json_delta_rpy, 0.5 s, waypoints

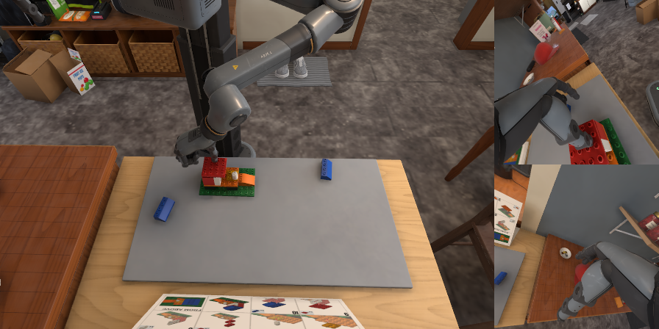R 525 43 476, 0 0 -100, 100 0 0, 96, tips 17 -13 122, 29 106 123, 6 107 125, -18 107 121. L 415 290 109, 1 0 -100, -53 85 0, 52, tips 17 1 123, 28 -92 125, 6 -44 75, -13 -40 67. Base. Camera 768 633 743, -51 -27 -81, -45 89 -2

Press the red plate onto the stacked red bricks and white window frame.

{"right": {"position": {"x": -4.3, "y": -6.6, "z": -0.4}, "rotation": {"roll": 0.2, "pitch": -0.2, "yaw": 0.0}, "thumb": {"thumb_x": 0.0, "thumb_y": 0.1, "thumb_z": 0.0}}, "left": {"position": {"x": -0.1, "y": -0.4, "z": -28.4}, "rotation": {"roll": 0.0, "pitch": 0.1, "yaw": 0.0}, "grip": 0.44, "thumb": {"thumb_x": 0.9, "thumb_y": -1.9, "thumb_z": 0.5}, "index": {"index_x": -0.3, "index_y": -0.2, "index_z": 0.0}, "middle": {"middle_x": 0.0, "middle_y": 0.0, "middle_z": 0.1}, "ring": {"ring_x": 0.0, "ring_y": 0.0, "ring_z": 0.1}}, "base": {"forward": -0.1, "left": 0.0, "turn_left": 0.0}}
